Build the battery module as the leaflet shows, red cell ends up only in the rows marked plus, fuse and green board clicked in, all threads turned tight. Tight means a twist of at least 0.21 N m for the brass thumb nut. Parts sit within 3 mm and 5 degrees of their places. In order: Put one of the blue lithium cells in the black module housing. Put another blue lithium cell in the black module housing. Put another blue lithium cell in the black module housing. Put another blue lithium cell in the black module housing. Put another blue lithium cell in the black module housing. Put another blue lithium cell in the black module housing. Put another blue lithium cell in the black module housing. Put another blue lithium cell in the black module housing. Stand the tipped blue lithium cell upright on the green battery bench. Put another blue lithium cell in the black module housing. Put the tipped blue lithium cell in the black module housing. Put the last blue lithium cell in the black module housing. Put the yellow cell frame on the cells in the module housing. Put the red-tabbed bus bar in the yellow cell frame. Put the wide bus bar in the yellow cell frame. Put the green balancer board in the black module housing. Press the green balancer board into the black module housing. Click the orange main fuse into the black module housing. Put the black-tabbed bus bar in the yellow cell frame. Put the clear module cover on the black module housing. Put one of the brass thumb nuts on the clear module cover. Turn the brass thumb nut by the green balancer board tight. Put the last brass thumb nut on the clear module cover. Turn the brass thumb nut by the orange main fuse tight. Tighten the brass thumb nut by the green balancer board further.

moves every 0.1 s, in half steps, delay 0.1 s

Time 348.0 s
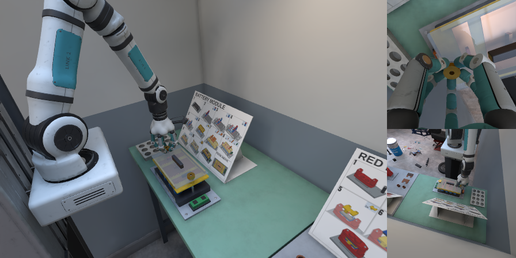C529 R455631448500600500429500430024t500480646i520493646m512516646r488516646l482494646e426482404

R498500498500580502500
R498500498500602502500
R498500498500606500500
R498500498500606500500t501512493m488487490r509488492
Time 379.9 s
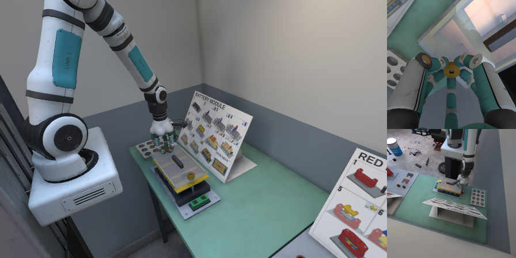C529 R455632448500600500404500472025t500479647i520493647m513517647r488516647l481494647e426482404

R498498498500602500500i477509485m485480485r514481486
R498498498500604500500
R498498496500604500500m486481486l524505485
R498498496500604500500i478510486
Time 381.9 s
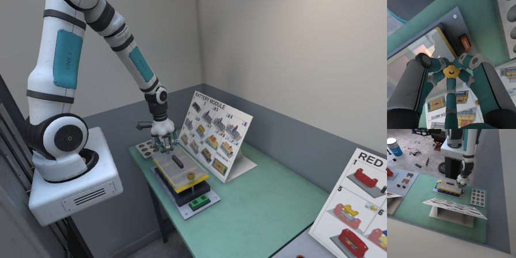C529 R455632448500600500587500550023t500480646i519493646m512516646r489515646l481494646e426482404

R498498498502566500500
R498498498502566500500
R498498500500566500500
R498498500500566500500i478511485m488480486l525503485
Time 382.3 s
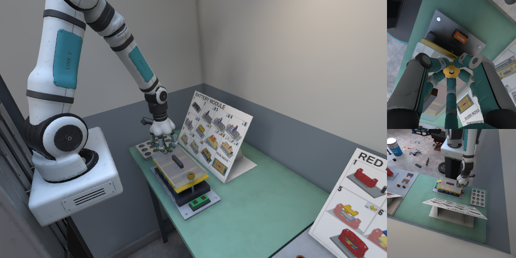C529 R455632448500600500600500509023t500480646i519493646m512516646r489515646l482494646e426482404

R498498500500566500500
R498498500502566500500
R498498500502566500500
R498498500502566500500
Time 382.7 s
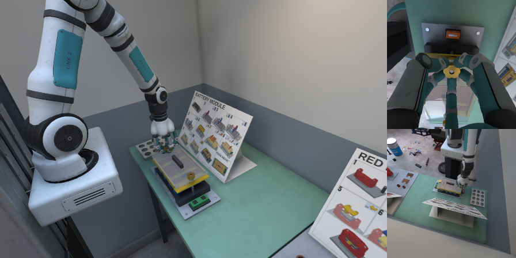C529 R455632448500600500592500461023t500480646i519493646m513516646r490516646l482495646e426482404

R500498500500566500500i478512485m485481485r510479486l525501485
R500498500500566500500
R500498500500568500500i479514485r508478486
R500498498502568500500
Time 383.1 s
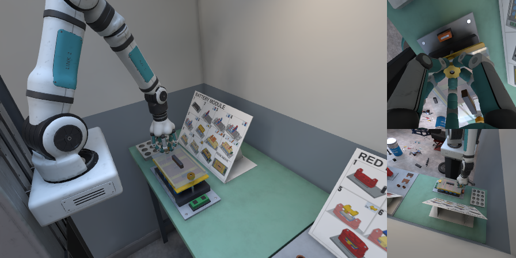C529 R455632448500600500558500419023t500481646i518491646m514515646r491517646l483493646e426482404

R500498498502566500500i479516485m483482486r507477486l523504486
R500498498500566500500
R500498498500556500500
R500498498500540500500i480518485m481484486r506475486
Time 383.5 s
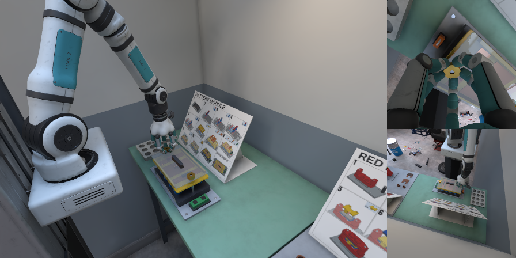C529 R455632448500600500519500402023t500481646i518491646m515514646r492517646l483493646e426482404

R500498498500528500500
R500498498500494500500i481520485m479485486r503474486l523501486
Rr502473486
hold
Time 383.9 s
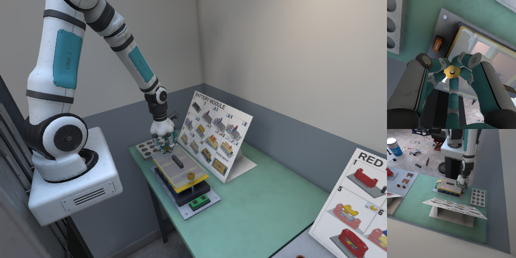C529 R455632448500600500508500400023t500481646i518491646m515514646r492518646l483494646e426482404

Ri481521485r503473485
hold
Rt500512494i486515490m487488491r502480490l517502491
R498496496t500503499i496504498m495497498r501494498l505500498
Rt500499500i500499500m501500500r501500500l500499500
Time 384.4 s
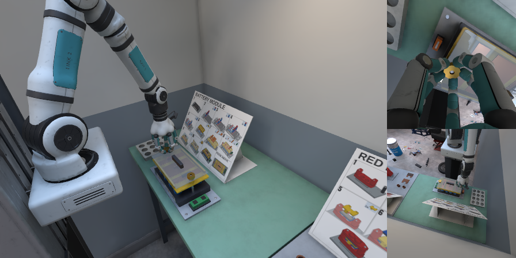C529 R455632448500600500508500400024t500481646i519491646m515515647r491518646l482494646e426482404

R498496496r499500500
R500492496t500499499i501501499m500501499r499500499l500500499
R500476496500500500500i501501499r498500499l500500499
R501460494500492500500t500497499i503500499m501503499r498502499l497499499
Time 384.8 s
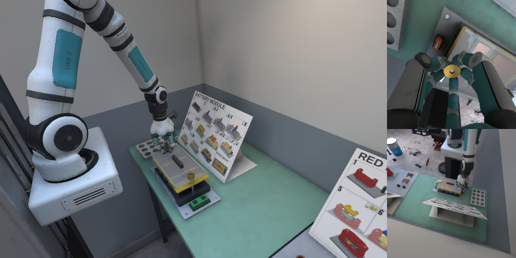C529 R455631448500600500507500400028t500478647i520489647m517515647r491520647l481493647e426482404

R505454486500470500500t500494500i506500500m502506500r495505500l493498500
R510458477500444500500m501506501r495504501
R515472471500424500500i504501501r495502501
R517484468500412500500
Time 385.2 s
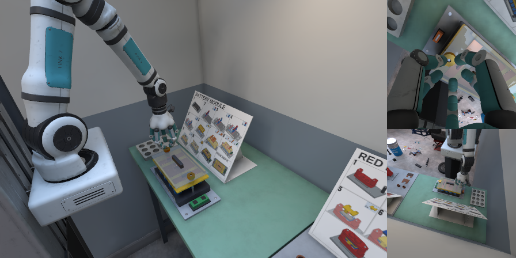C529 R456623446500600500529500404037t500473646i524490646m517520646r487523646l476492646e422478396

R519492468500406500500i501501500
R518496466500404500500m499501500r499500500
R518500466500404500500
R520500466500406498500
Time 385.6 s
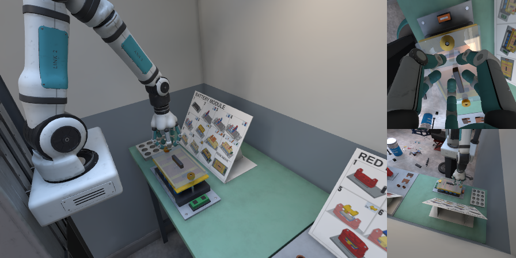C529 R460621439499600500583501444039t500472646i526491646m517522647r484523647l474491646e422477392

R520500466500406498500
R518502466500404500500
R518502466500404500500
R518502466500406500500
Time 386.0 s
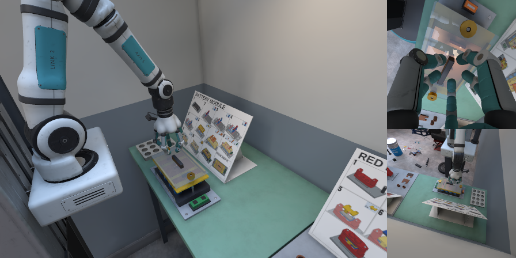C529 R465621431500600501598500521039t500472646i526491646m516522647r484523647l474491646e423476388

R518502466500406498500
R518504466500406498500
R518502466500408498500
R518502466498410500500
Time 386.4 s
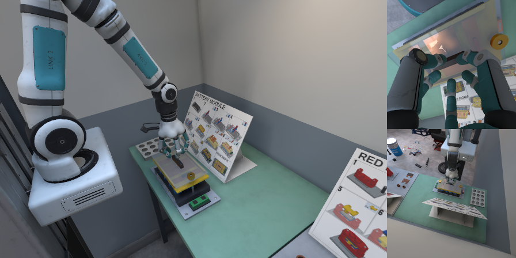C529 R468622424500600501562499579039t500472646i526491646m516522647r484523647l474491646e424476386

R517502468498410500500
R519502468500408498500
R519502468500408498500
R518502466500410500500
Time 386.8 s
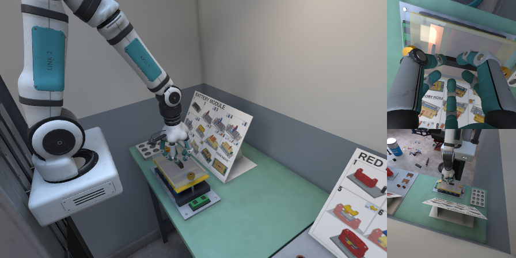C529 R472623419500600501507499600039t500472646i526491646m516522647r484523647l474491646e425476385

R515504467500410500500
R517504468500410498500
R517504468500410498500
R517504468500408498500
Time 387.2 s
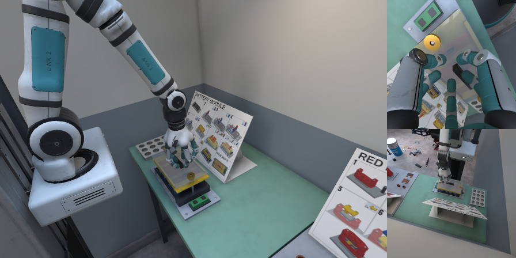C529 R476624411500600501436499577039t500472646i526491646m516522647r484523647l474491646e428476383

R517506468498408498500
R517506468498408498500
R515506469500412500500
R513508475500424500500
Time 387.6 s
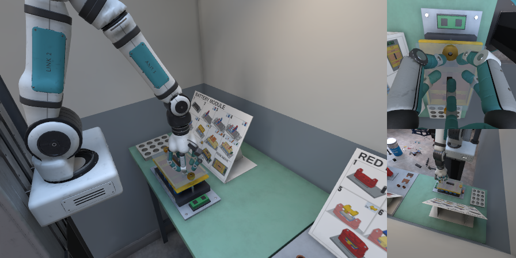C529 R480625405500600500402500519039t500472646i526491646m516522647r484523647l474491646e431477382

R510510481500442500500
R505512488500466500500
R503516494500486498500
R500524498500496498500
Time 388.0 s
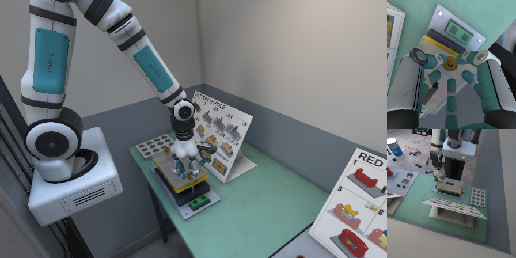C529 R482628401499600501401499484039t500472646i526491646m516522647r484523647l474491646e433478382

R498524498
hold
hold
hold
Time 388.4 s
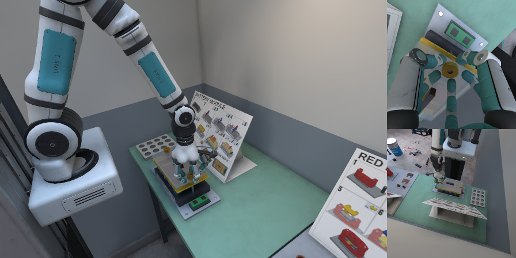C529 R482632401500600500402500482039t500472646i526491646m516522647r484523647l474491646e437480383

hold
R500498500500504500500t500502501i498501501m498497500r502497500l502501501
R500498500500508500500t500504501i496502501m497495500r503496500l504501501
R500500500500510500500t500504500i496502500r503496500l505502500
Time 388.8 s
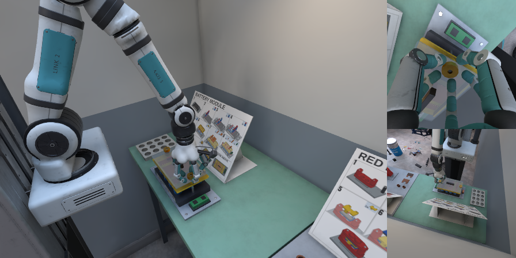C529 R482632402500600500401500484037t500473647i526491647m515521647r484522647l474492647e437480383

R500500500500512500500t500506500i494502500m497495500r503496500l506502500
R500498500500512500500t500506500i494502500m497495500r503496500l506502500
R500498498500516500500t500503500i494502500m496495500r503495500l506502500
R500498498500544500500t500499499i499500499m499499499r503495500l502501499
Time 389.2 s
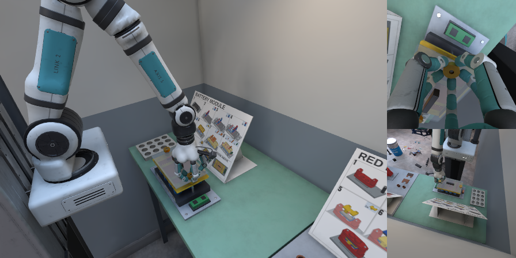C529 R482632402500600500400500492027t500478647i522493648m513517647r487518647l480493647e437480383

R498500498500574500500t500506497i492502496m495494496r503495497l507502496
R500500500500588500500t500513494i484506491m489487491r508488491l516503491
R500500498500592500500t500516493i481508489m486485489r509485489l520503489
R498498498500592500500i481509489m485485488r509484489l520502489
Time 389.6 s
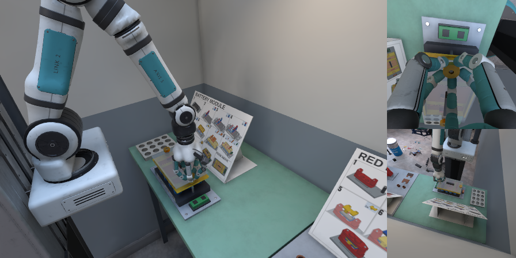C529 R483632402500600500411500545024t500479647i519492647m514515647r490516646l481496647e438480384

R498498498500592500500t500515492i481509488m484484487r509483489l521501488
R498498500500592500500t500514493i484509490m485487489r508485490l519500490
R498498500500592500500m485487490r508485491l520500490
R498498498500594500500t500515493i483509490m484487489r509484490l521500489
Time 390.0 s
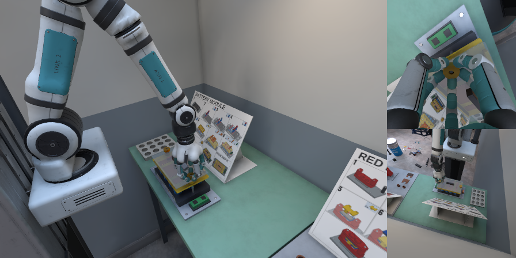C529 R483632402500600500460500592023t500479647i519493647m513515647r489516646l481496647e438480384

R498498498500592500500t500516491i481510488m483485487r511482488l523501487
R498498498502580500500t500514493i484509491m485487490r509485491l520499490
R498498498502570500500t500515493i483509490m485486489r509484490l521499489
R498498498500566500500t500516491i481510488m483484487r511482488l524500487
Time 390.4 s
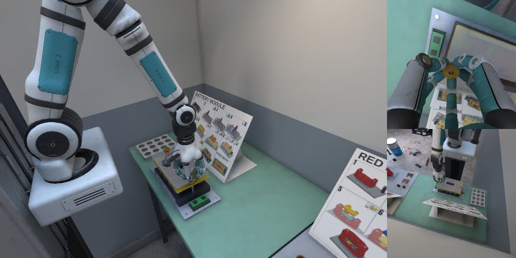C529 R483632402500600500515500599023t500480647i519493647m512515647r489516646l481495647e438480384

R498498500500566500500t500518490i479511486m482482485r512480486l526501485
R498498500500566500500i478511486m481482484r513479485l527501484
R498498498500564500500l527500484
R498498498500564500500t500518490
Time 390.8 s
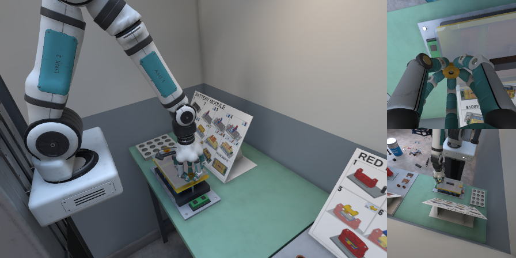C529 R483632402500600499560500580023t500480647i518493647m512515647r489516646l481495647e438480384

R498496498502566500500
R498496498502566500500
R498498500500566500500
R496498500500564500500
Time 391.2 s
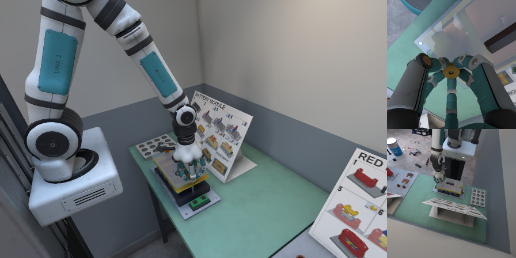C529 R483632402500600500593500538023t500480647i518493647m512515647r489516646l481495647e438480384

R496496500500564498500i479512486m480483484l528498484
R496496500500566500500
R496496500500564500500i480515486r509477485l528494484
R498496500500550500500i481518486r507475485l529491484
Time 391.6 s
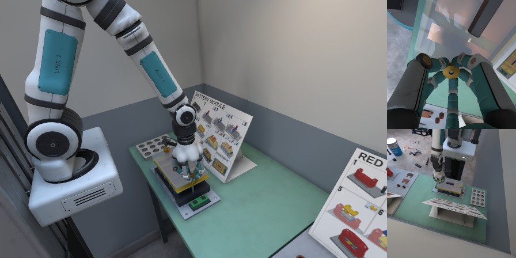C529 R483632402500600500600500492023t500480647i517489646m513514647r494518646l480499646e438480384

R498498500500482500500t500518490i482521486m478484484r504473485
Ri484522486m477485484r502471484l528499484
Rl527502484
Rm481483484l527504484
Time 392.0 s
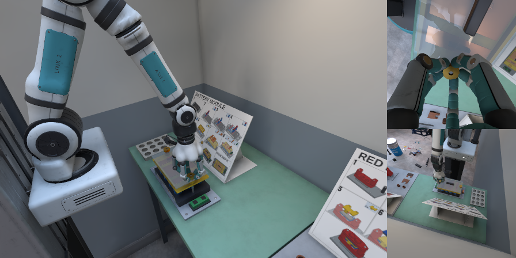C529 R483632402500600499600500495023t500481646i516492646m511515647r491519647l481491647e438480384

hold
Rt500511495i488508493m488489492r507483491l517503492
R498498496502498500500t500502499i497497500m498498499r501497499l503501499
R499498494502492500500t500500499i500496501m500501500r500501500l500500499
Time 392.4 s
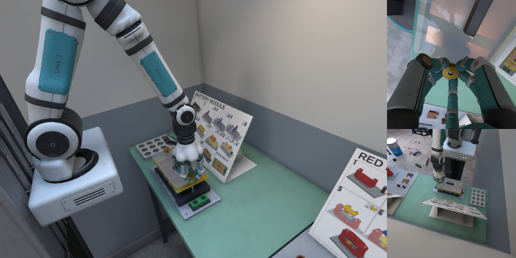C529 R483632402500600499600500495023t500480647i518500646m511515646r491518647l481491647e438480384

R499498494502490498500t500500499i500496500m500501500l500500499
R499500494500484498500t500500499i499494499r499500499l500500499
R498498496500470500500i500497500m500501500r499500500l499500500
R498498498500464500500t500497500i502495499m501504499r497503500l496499500
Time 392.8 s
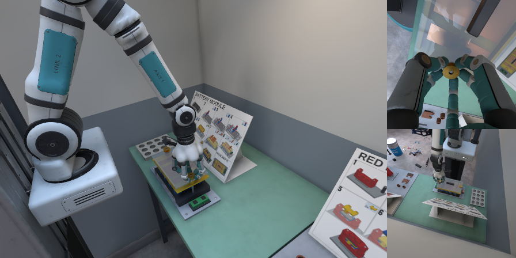C529 R483632402500600500600500504027t500478647i520495647m513517647r491520647l480490647e438480383

R498498496500478500500t500494500i505495499m504506499r495504500l495499500
Rt500494500i506497499r495502500l496500500
R500498498t500497500i504500500m502502500l497501500
Rl499502500
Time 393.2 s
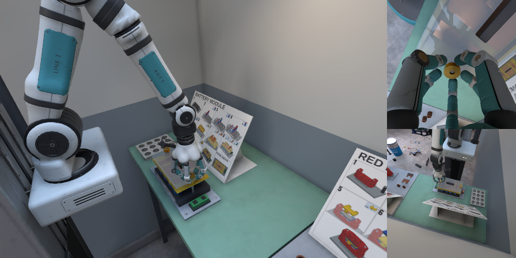C529 R483632402500600500598500520038t500473647i525490646m516522646r486523647l475490647e437480383

Rr499499500
Rt500501500r500498500l502502499
R498498498500504500500t500505500i497502501m498497501r502495500l505502500
R498498500500508500500t500505500m498496501r503495500l505502500
R498498500500510500500t500505500i496502500m497496500r503495500l505502500
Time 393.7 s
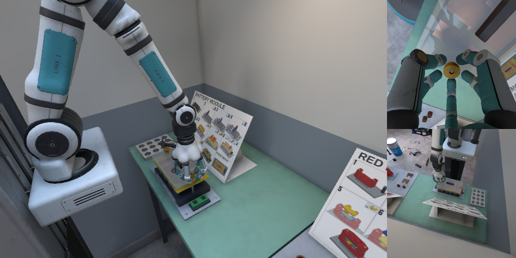C529 R483632402500600500598500519036t500474647i525491646m515522647r485521647l476492647e437480383

R500498498500510500500t500505500i494502500m496495500r504495500l506502500
R500500498502510500500t500505500i494502500m496495500r501499500l501500500
R498500500502512500500t500501500i495502500m496495500r500500499l501500499
R498500500500518500500t500504498i496502498m497496497r504494497l507502497
